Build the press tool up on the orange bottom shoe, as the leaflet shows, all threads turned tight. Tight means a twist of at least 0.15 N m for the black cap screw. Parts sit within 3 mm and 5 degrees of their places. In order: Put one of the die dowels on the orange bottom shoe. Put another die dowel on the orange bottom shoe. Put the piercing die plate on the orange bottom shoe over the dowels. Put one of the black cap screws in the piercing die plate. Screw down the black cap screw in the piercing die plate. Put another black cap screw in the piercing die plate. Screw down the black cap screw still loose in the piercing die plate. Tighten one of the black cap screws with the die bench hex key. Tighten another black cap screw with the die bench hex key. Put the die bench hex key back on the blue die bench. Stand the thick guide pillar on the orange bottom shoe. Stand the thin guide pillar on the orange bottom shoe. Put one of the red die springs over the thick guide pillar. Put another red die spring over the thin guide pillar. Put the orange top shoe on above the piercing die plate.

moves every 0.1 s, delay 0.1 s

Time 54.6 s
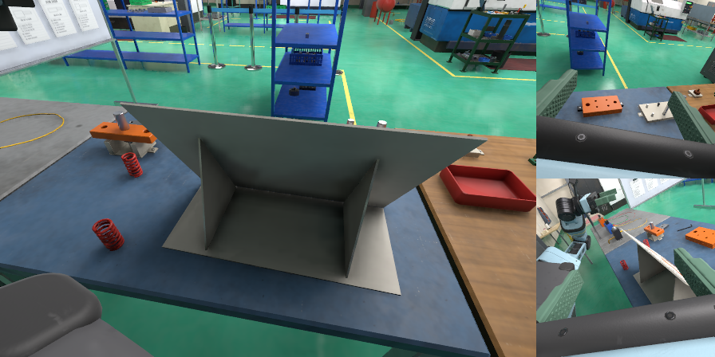C541 R556508282413511547549518586110e621570223 L453501334549513586586505450110e368545286 E527541

hold
E492499
E473497
E444494
E412491
E383488
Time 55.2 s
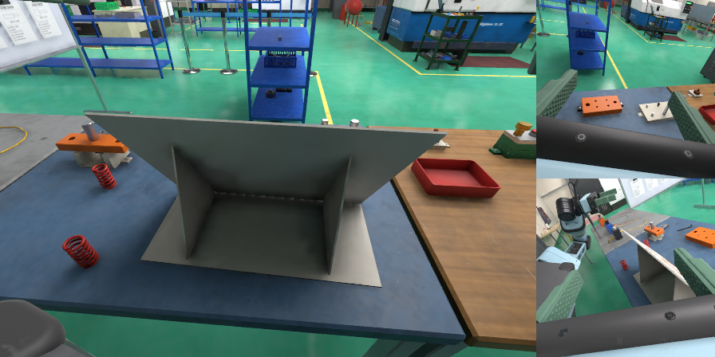C540 R548508288407511535536518591110e620570240 L439501326537513592592505462110e361545267 E519540

E361485
E346483
E341483
E346483
E360485
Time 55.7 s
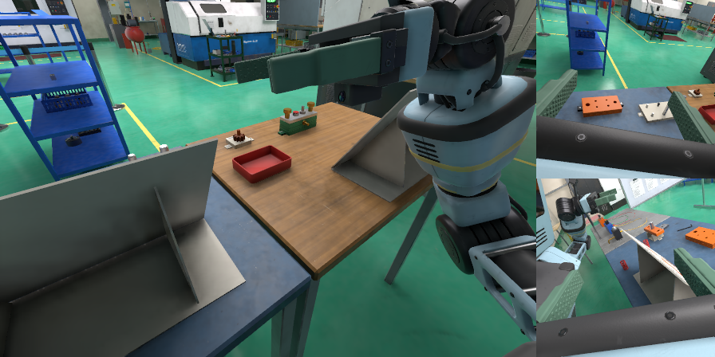C535 R492510302409511460463518591110e578572317 L387503254463513592593505537110e373547157 E475535

E381487
E410490
E445494
hold
hold
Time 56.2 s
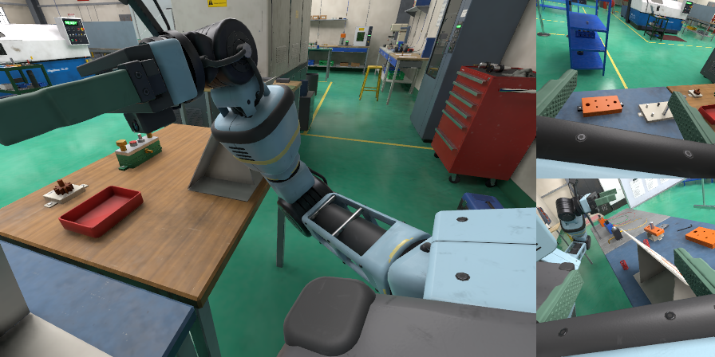C532 R454512286442511419421518559110e520574343 L389505190421513560561505579110e426549100 E444532

hold
hold
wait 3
R500497500 L500497500
R501492500e504490502 L501492500e502492499
R501485499e507482502 L501485499e502486499
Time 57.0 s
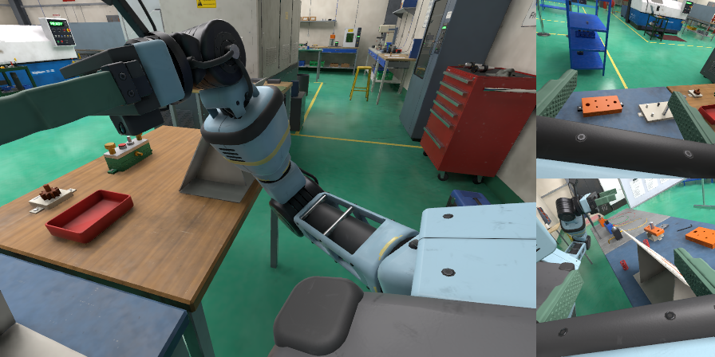C532 R453511285444511418420518557110e518573343 L390504188420513558559505581110e429548098 E443531

R501480499e508476502 L501480499e503480498
R501476500e505473501 L501476500500500501500e506473496
R501471500501500501500e503469501 L501471500e508466494
R501473499e504471500 L501473499e507470496
R500476499e505474499 L501475499501500500500e505474497
